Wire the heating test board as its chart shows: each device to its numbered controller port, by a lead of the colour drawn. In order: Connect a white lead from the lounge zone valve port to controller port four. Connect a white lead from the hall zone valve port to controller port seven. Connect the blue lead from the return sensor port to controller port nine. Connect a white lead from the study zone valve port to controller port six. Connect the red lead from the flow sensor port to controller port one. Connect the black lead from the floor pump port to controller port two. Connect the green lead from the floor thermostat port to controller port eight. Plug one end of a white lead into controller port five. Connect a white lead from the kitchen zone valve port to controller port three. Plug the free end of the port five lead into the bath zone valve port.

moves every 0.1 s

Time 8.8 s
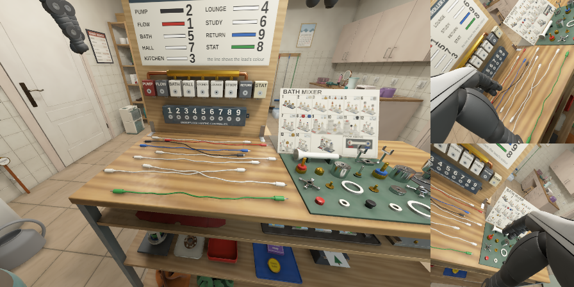C529 R524482288500600500549500587096t515488623i521606624m504606625e555479230 L446492300500600500451500413096t515512623i521394624m504394625e390497258 E529529

hold
hold
R498500501500499502500
R495501502501498505500
R491502503502497508500e507500499
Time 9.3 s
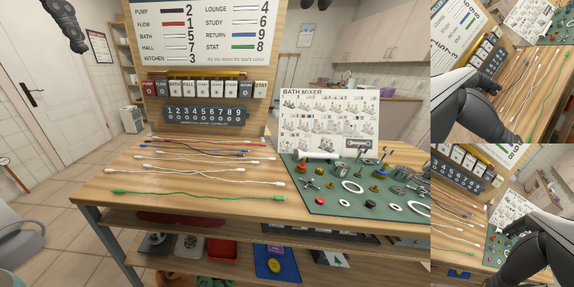C529 R522482289495600501547501588096t515488623i521606624m504606625e556479230 L446492300500600500451500413096t515512623i521394624m504394625e390496258 E529529

R488503504502496511500e510500498
R484502503501495515500e512500499
R480502502501495519500e516501499
R476500500500495523500e519503498
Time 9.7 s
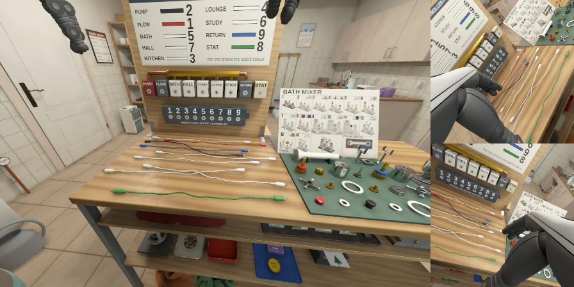C529 R514483290473596502540510591096t515488623i521606624m504606625e561479230 L446492300500600500451500413096t515512623i521394624m504394625e390496258 E529529

R472498496499494528500e521502499
R470494492497495532500e524504498
R469489488494496536500e527505497
R470483484490497540500e528506496
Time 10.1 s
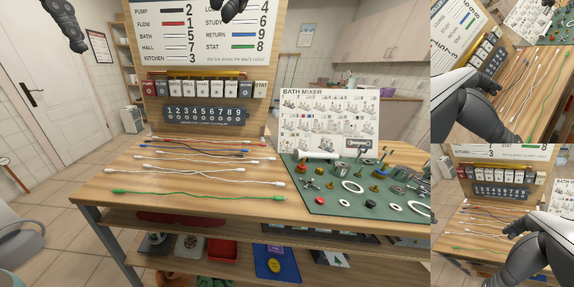C529 R500479286432573494524531592096t515488623i521606624m504606625e570480229 L446492300500600500451500413096t515512623i521394624m504394625e390497258 E529529

R473476480485498544500e530507496
R478469477480500546500e531509495
R486462477475502548500e533511494
R496456479470503550500e534513493
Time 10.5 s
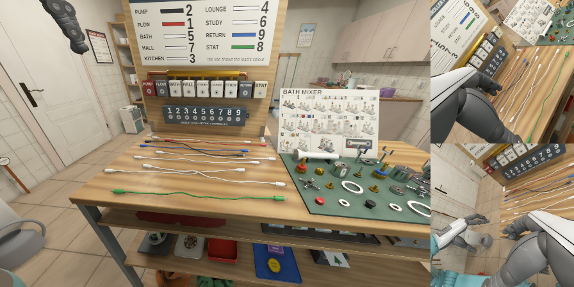C529 R490463276402512482493563577096t515488623i521606624m504606625e582484227 L446492300500600500451500413096t515512623i521394624m504394625e390497258 E529529

R509452485464503552500e534515491
R521452493460504552500e534517490
R532456502457504551500e532517489
R542463511456505550500e530516487
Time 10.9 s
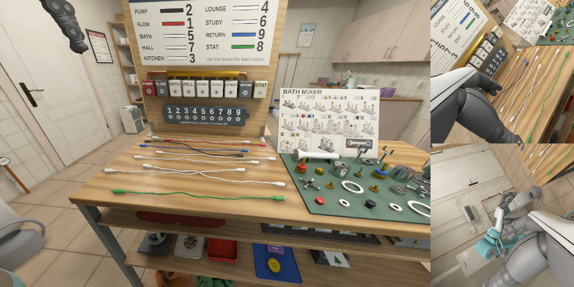C529 R501441275422438503443573537096t515488623i521606624m504606625e595490222 L446492300500600500451500413096t515512623i521394624m504394625e390497258 E529529

R549473520456506547500e528517486
R554485525458507545500e525516485
R557497528460509543500
R559510529461511541500
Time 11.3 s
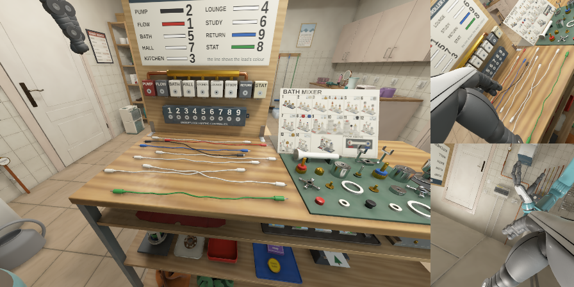C529 R525435288474421555408537510096t515488623i521606624m504606625e606496216 L446492300500600500451500413096t515512623i521394624m504394625e390497258 E529529

R560524528462512539500
R560538526462513537500
R558549521463514536500
R554559514464515534500
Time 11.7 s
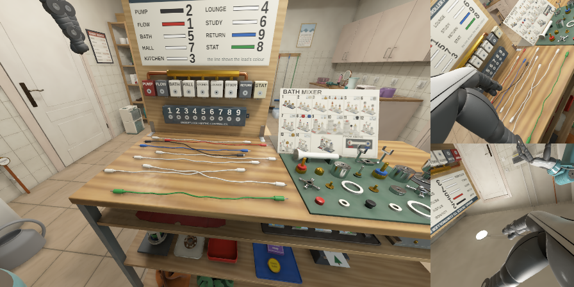C529 R552454299522460589403492521096t515488623i521606624m504606625e613502209 L446492300500600500451500413096t515512623i521394624m504394625e390497258 E529529

R550567506464516532500e513514484
R546571498465517529500
R541573490467518526500
R537572483469519523500
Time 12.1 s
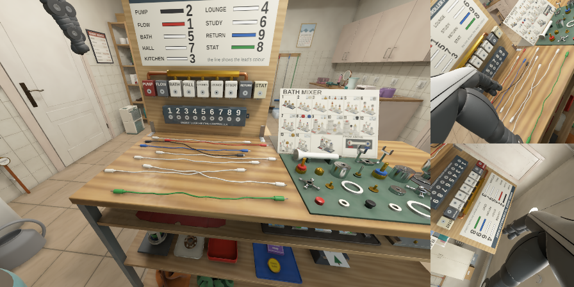C529 R571486297549519585419472552096t515488623i521606624m504606625e619508202 L446492300500600500451500413096t515512623i521394624m504394625e390497259 E529529

R532569477471519520500
R527564473474519517500
R523558470476518515500e506511490
R519551468478516512500e505511492
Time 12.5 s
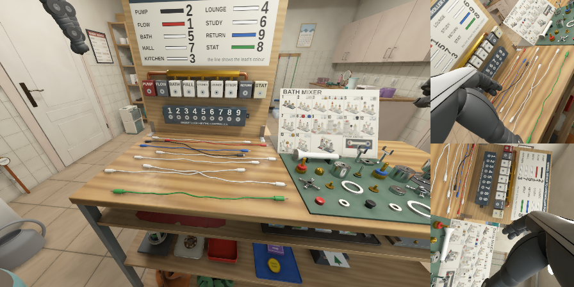C529 R583514284558558557443479579096t515488623i521606624m504606625e622513196 L446492300500600500451500413096t515512623i521394624m504394625e390497258 E529529

R516544468480515509500
R513536470483513507500
R510530474486511506500
R509523478489510504500
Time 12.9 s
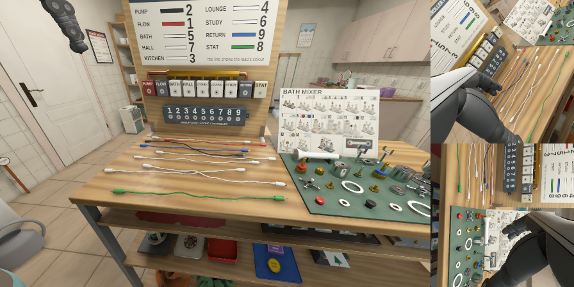C529 R588529271559574532459494591096t515488623i521606624m504606625e623516192 L446492300500600500451500413096t515512623i521394624m504394625e390496258 E529529

R506517483491508502500
R504511488494505501500
R502505494497502501500
hold
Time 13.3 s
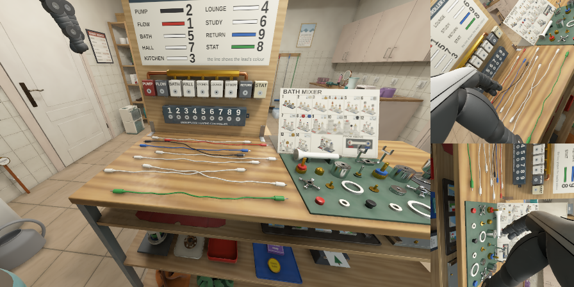C529 R589533266559577523465500594096t515488623i521606624m504606625e623517190 L446492300500600500451500413096t515512623i521394624m504394625e390496258 E529529

R500500500
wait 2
E499500
E485506
E458518
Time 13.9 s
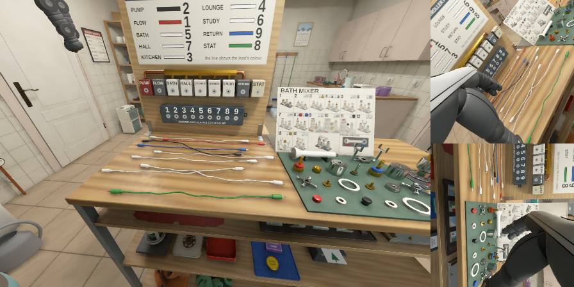C529 R588533269559577524462500593096t515488623i521606624m504606625e624517194 L444491298500600500454500411096t515512623i521394624m504394625e389496255 E528529

E427532
E405541
E404541
E425532
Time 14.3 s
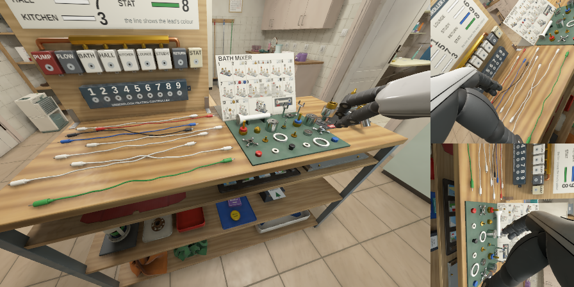C538 R570530296548577542434500575096t515488623i521606624m504606625e628513236 L424488276500600500485500401096t515512623i521394624m504394625e386493217 E509538

hold
hold
hold
hold
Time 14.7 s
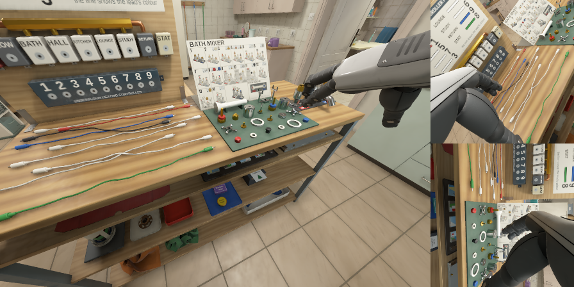C541 R559528305541577549423500564096t515488623i521606624m504606625e626512256 L417487264500600500500500400096t515512623i521394624m504394625e389491201 E500541

hold
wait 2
R500498499e499502504 L500498499
R500491498e497503511 L500491498e499492498
R500482498e494500514 L500483497501500500500e498483497
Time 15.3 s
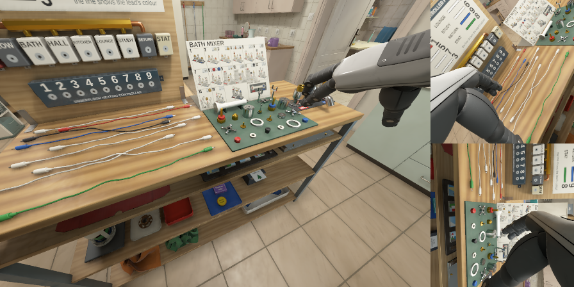C541 R559528306541577549423500564096t515488623i521606624m504606625e625514258 L417486264500600500500500400096t515512623i521394624m504394625e389491201 E500541

R500475498e492495513 L500476497e499476496
R500472499e491492512 L500473498e501472496
R500473501e491491510 L500473501e502471498
R500478502e491492508 L500477503e501473498
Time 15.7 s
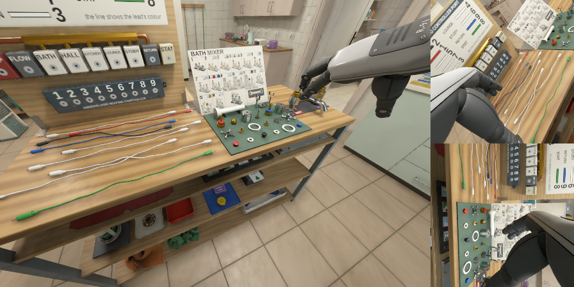C541 R559526311540577549423499564096t515488623i521606624m504606625e622521268 L417485269500600501500501400096t515512623i521394624m504394625e389490205 E500541

R500485502e493494506 L500483503e498477498
R500493502e494501506 L500492503499500500500e497486499
R500499502e497504504
hold
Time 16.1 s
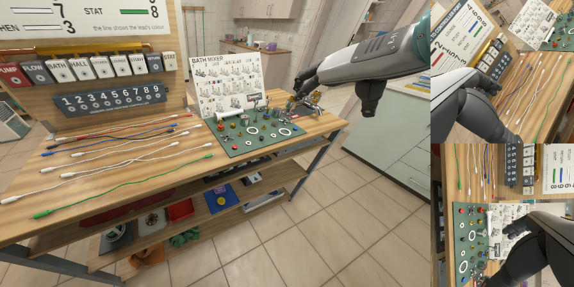C541 R559529315541577549423500564096t515488623i521606624m504606625e620527274 L418488273500600500500500400096t515512623i521394624m504394625e388490208 E500541

hold
L500499499
hold
B502501502
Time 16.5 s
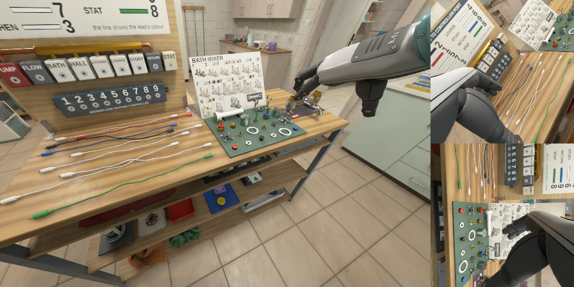C541 R559529315541577549423500564096t515488623i521606624m504606625e620527274 L418488273500600500500500400096t515512623i521394624m504394625e388490207 E500541

B510503512
B523507527
B536511542
B547515553
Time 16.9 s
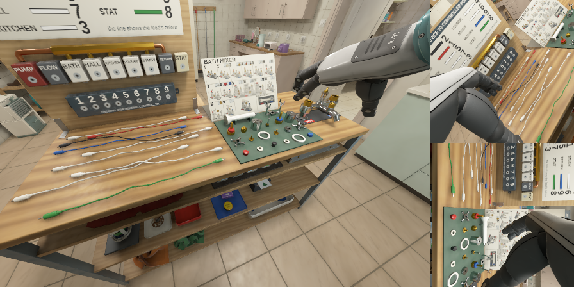C541 R559529315541577549423499564096t515488623i521606624m504606625e619527274 L418488273500600500500500400096t515512623i521394624m504394625e388491208 E500541

B554517562
B557519566
B557519567
B553518563
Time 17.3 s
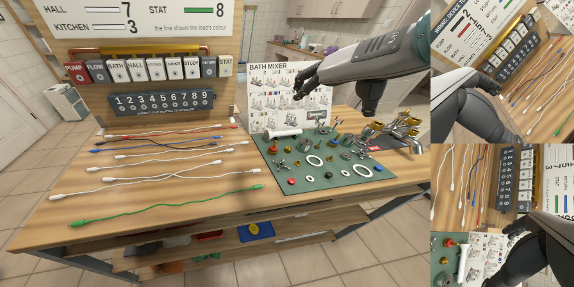C541 R559529315541577549423500564096t515488623i521606624m504606625e619527274 L418488273500600500500500400096t515512623i521394624m504394625e388490207 E500541

B547515555
R500499498500500500500 B537512544
B526508531
B512504515
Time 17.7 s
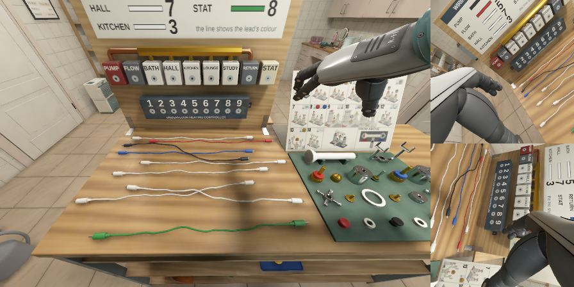C541 R559529314541577548424500564096t515488623i521606624m504606625e620527274 L418488273501600500500500400096t515512623i521394624m504394625e388490207 E500541

hold
hold
hold
hold
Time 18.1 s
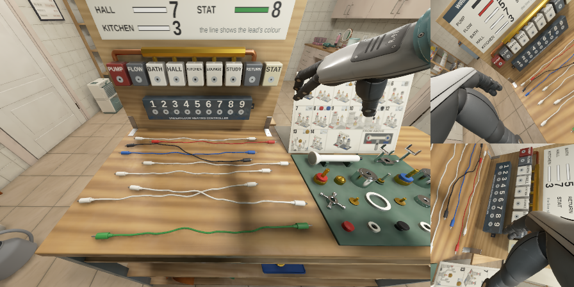C541 R559529314541577549424500564096t515488623i521606624m504606625e619527274 L418488273500600500500500400096t515512623i521394624m504394625e388490208 E500541

hold
hold
hold
Lm500503500
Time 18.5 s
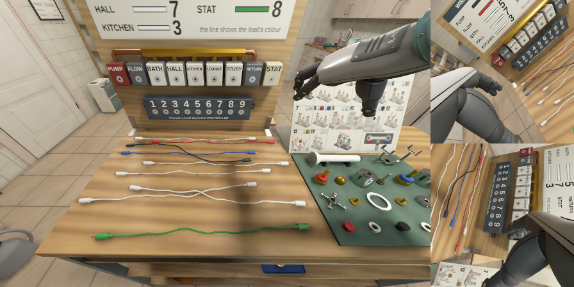C541 R559529314541577549423500564096t515488623i521606624m504606625e619527274 L418488273500600500500500400096t515512623i521394624m504394625e388490207 E500541

Li498500500m500520498
Li496500500m500547483
Li495500500m502556459
Lm502541454
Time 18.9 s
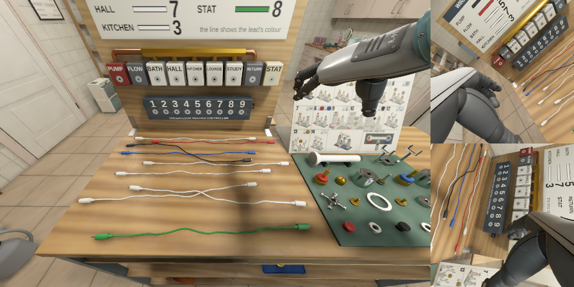C541 R559529314541577549423500564096t515488623i521606624m504606625e619527274 L418488273500600500500500400080t515512623i518394624m504439609e388490207 E500541

Li498500500m502517466
hold
Lm500501495
hold
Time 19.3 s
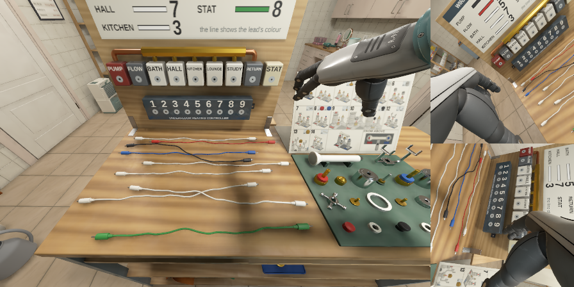C541 R559529314541577549423500564096t515488623i521606624m504606625e619527274 L418488273500600500500500400071t515512623i516395624m506457575e388490207 E500541

Rm500497500 Lm500500499
Ri498500500m500480498
Ri496500500m500452483
Ri495500500m502443459
Ri496500500m502459454
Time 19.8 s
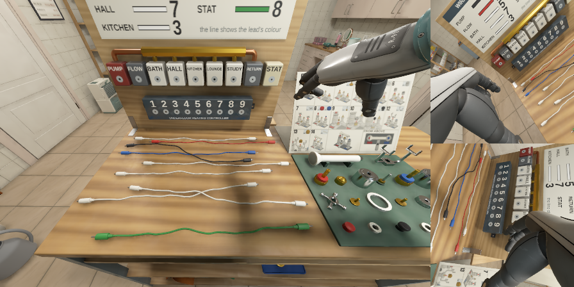C541 R559529314541577549423500564080t515488623i518606624m504560609e619527274 L418488273500600500500500400072t515512623i516395624m506456574e388490207 E500541

Rm502483466
hold
Rm500500495
Rt500501500i500495501 Lt500499500i499501500
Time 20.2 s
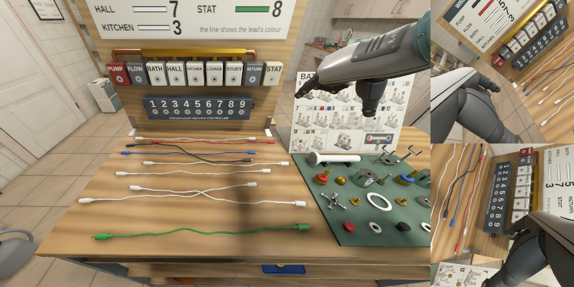C541 R559529314541577549423500564072t515488623i516605624m506543575e619527274 L418488273500600500500500400072t515512623i516395624m506456574e388490207 E500541

R499503502500501500500t500506501i500489501 L500504504500500501500t500494501i499506501
R498506505500502500500t500512501i500484499 L500510509500500502500t500489501i500511501
R497512511500504499500t500514500i500486494 L500520519500501504500t500486501i500514500
R496518517501507499500t500513496i500487486 L501530528500501506500t500487496i500514493
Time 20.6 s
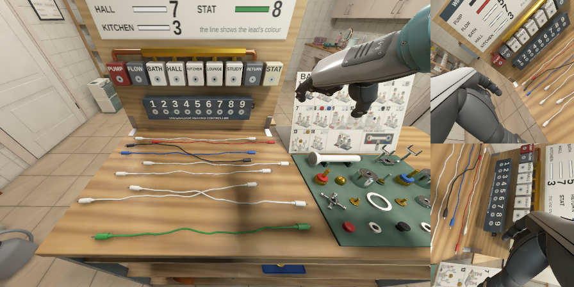C541 R558532317543577547425500567052t515499624i516588623m506544574e618528276 L417492277497600500500500400056t515502624i515406625m506456574e387491209 E500541

R495522521501508499500t500512489i501488484 L501538535500501508500t500488490i500513486
R494524522501509499500t501513484i501490489 L501540538500501509500t501487483i501512484
R494525523501509499500t500510486i501490495 L501541538500501509500i501510489
R494525523501509499500t501511491 L501541538500501509500t500489491i501510495
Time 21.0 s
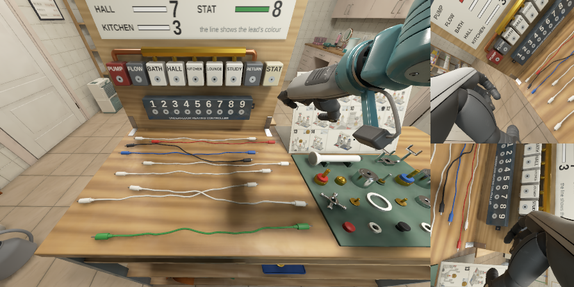C541 R556541325549576542435501576029t516515610i517574608m506544574e614532281 L417508292485599499498499400031t517486610i516423609m506456574e386491215 E500541

R494524522500509499500t500510497i500495500 L501542539500501509500t500489497i501509499
R494525522500509499500t501506499i501495500 L500541539501501509500t501490499i501505500
R494525523501508499500t500506500i500498500 L500541538501501509500t501492499i501505500
R494525523501508499500t500498499i501498499m500500499 L501541538501501508500t500503499i500502499
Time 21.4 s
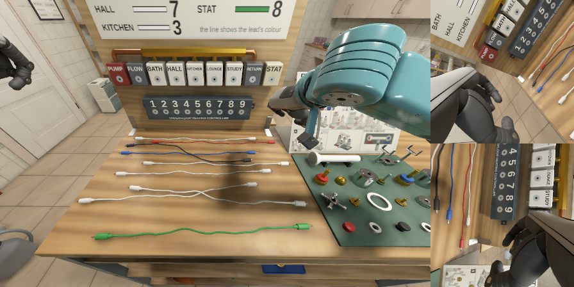C541 R554552335556575535445502584017t517524607i517568608m506544574e608537286 L417525308472596499497498400015t517475607i517431608m506456574e388487225 E500541

R494524522501509499500t500498500i500498500m501500500 L502542539501502508500t499507500i500501500e510493535
R494524521501509499500t500502500 L501542539501502509500t500502500i500501500e507500542
R493524521501509499500t501503500 L501542538501501509500t500497500e504508547
R493524520500508499500t501504500 L501542538501501508500e502515550
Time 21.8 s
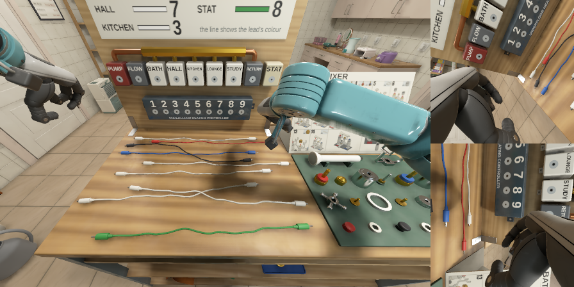C541 R551562343561574528457502590015t517525606i517566608m507544574e601541291 L417542324460592500496498400017t517477607i517433608m506456574e391487242 E500541

R493523519500508499500t500501499i500498499m499500500 L501543538501501508500t501495500i500501500e504518549
R493523519501508499500t500499500i500499500 L501542538501501509500t500498499i500503499e506522549
R493524519501508499500t499500500 L501542538501501509500t500501500i500501500e506529548
R493523519500508499500t500504499i500497499m500500498 L501543539501501508500t500500499i500501500e506534546
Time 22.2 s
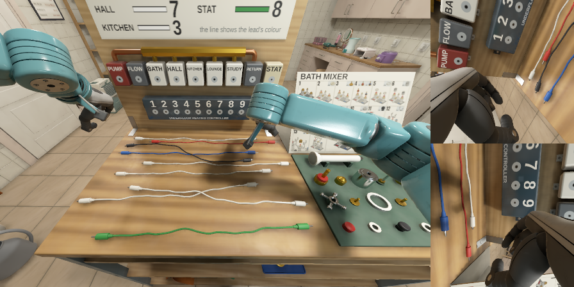C541 R549571351565573520468502595014t517526606i517565608m506544574e593545294 L417560339449586500495497400013t517473606i518435607m506457574e394496262 E500541

R493523519500508499500t500500501i500501500m500500499 L501543538501501508500t500497499i500503499m500500498e508538544
R493523519501509499500t501501500m500500501 L501543538501501509500t500498500i500499500m500500501e512538541
R494524519500509499500t500500501 L500542538501501509500m500500501e519532537
R494524520500508499500m500500501 L501541538501501509500e523529533
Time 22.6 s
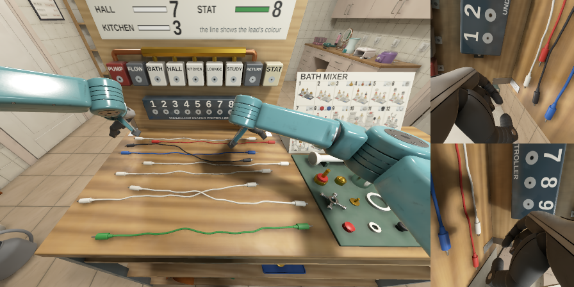C541 R546581359569572511481503598012t517528606i518566607m506544574e583549297 L417577355439579501494496400011t517472606i518435607m506457574e399510280 E500541

R495523522500507499500 L501537536502501508500
R497522524501507499500 L501532534502502508500e517540525
R498517522501506499500 L501522528501502506500e507544517
R499512517500504499500 L499514518501500504500e502538510
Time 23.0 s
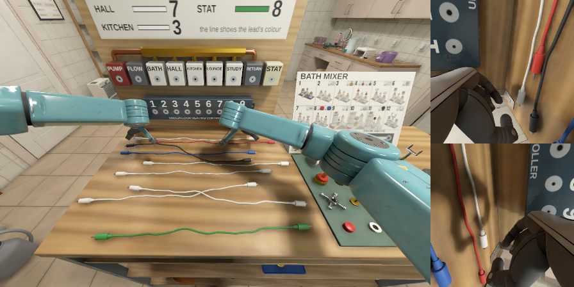C541 R545590368571571504492503600012t517528607i518566607m506544574e572552299 L418590368431572503492496400012t517472606i518434607m506457575e407525290 E500541

R499506509500502500500 L499506510501500503500e501522504
R500502503
hold
hold
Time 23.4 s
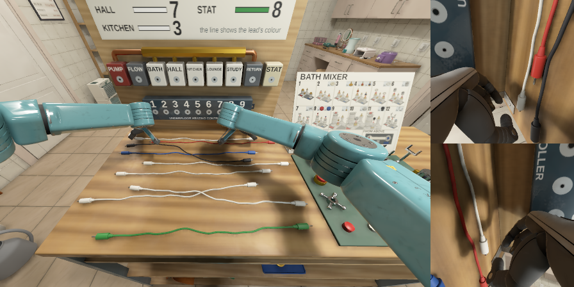C541 R545592371571571502494503600012t517528607i518566607m506544574e569553299 L417592371429570503492497400012t517472606i518434607m506457575e407531291 E500541

hold
R500505503500502500500 L499501500
R499509505500503500500 L499501499
R499508504
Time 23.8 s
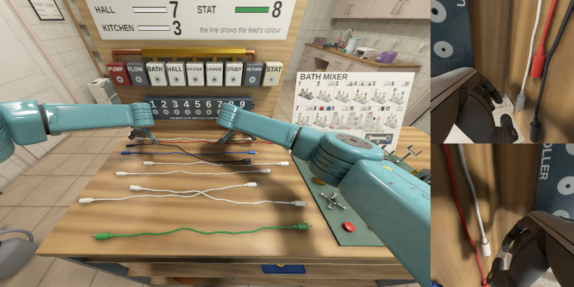C541 R545594372571571501496503600012t517528607i518566607m506544574e566553299 L417592371429571503492497400012t517472606i518434607m506457575e407531291 E500541

R500503501501501500500
hold
hold
hold
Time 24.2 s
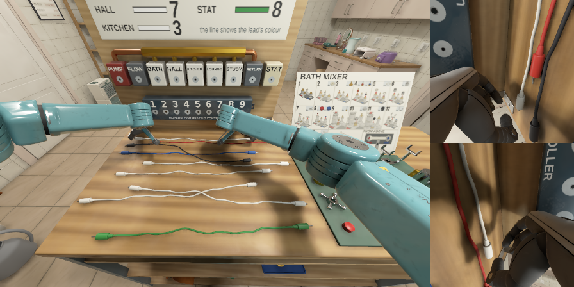C541 R545595372571571501497502600012t517528607i518566607m506544574e566554299 L417592371429571503492497400012t517472606i518434607m506457575e407531291 E500541

L500497493
L500493484
L497485471
L493479461500501500500e472479477
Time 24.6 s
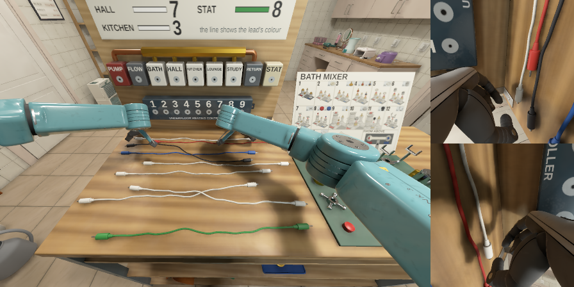C541 R545595372571571501497502600012t517528607i518566607m506544574e566554299 L417589364429571504492497400012t517472606i518434607m506457575e402528288 E500541

L485474457500504500500e466474468
L477471458500506499500e460480459
L471468460500508499500e457490450
L468468461500509500500
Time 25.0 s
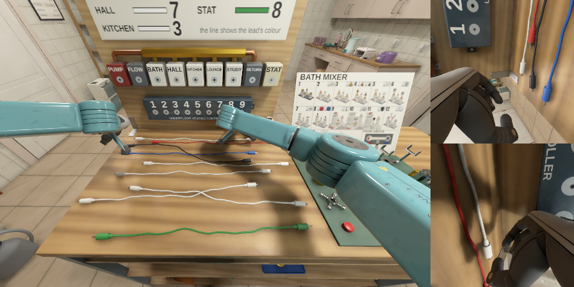C541 R545595372571571501497502600012t517528607i518566607m506544574e566554299 L409577348430571511484499401012t517472606i518434607m506457575e386521272 E500541

L467469461500509500500
L468468462500509500500
L469469462500509500500
L471471466500509500500
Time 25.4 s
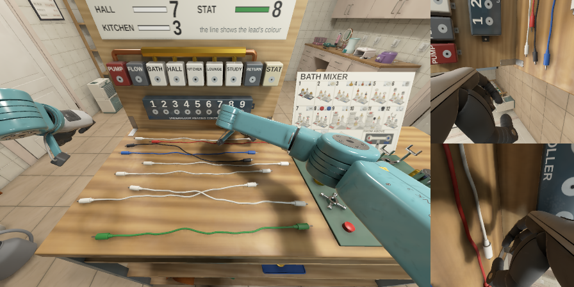C541 R545594372571571501497502600012t517528607i518566607m506544574e566554299 L397566334432571520472500404012t517472606i518434607m506457575e371526246 E500541

L477478475500507500500
L485485483500504500500
L492493492
hold
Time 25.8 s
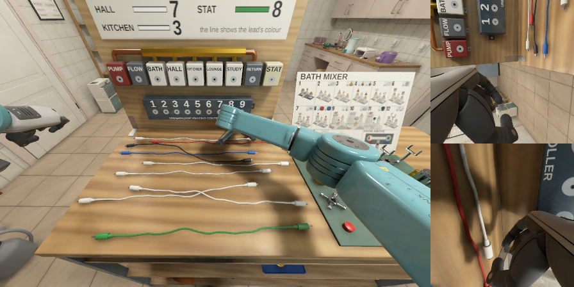C541 R545595372571571501497502600012t517528607i518566607m506544574e566554299 L389557324435571526463500407012t517472606i518434607m506457575e368535234 E500541

L499500500
hold
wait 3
L499501499
L497501499500499500500
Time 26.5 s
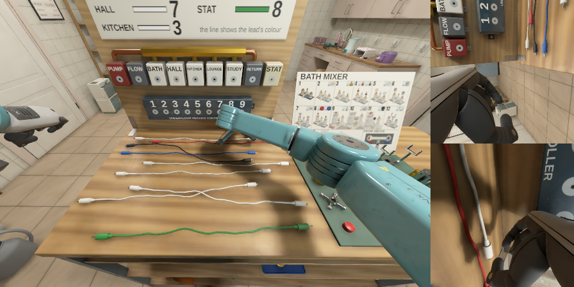C541 R545595372571571501497502600012t517528607i518566607m506544574e566554299 L389558324434571525464500407012t517472606i518434607m506457575e368535234 E500541

L496502498500498499500
L495502498500497499500
L495503498500497498500
L494504498500497498500
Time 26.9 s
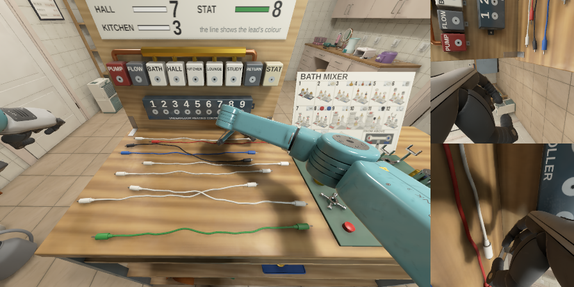C541 R545595372571571501497502600012t517528607i518566607m506544574e566554299 L387559323435572523467501406012t517472606i518434607m506457575e368537233 E500541

L494505497500497498500
L493506497499496498500
L494507497499496497500
L494508498500496497500
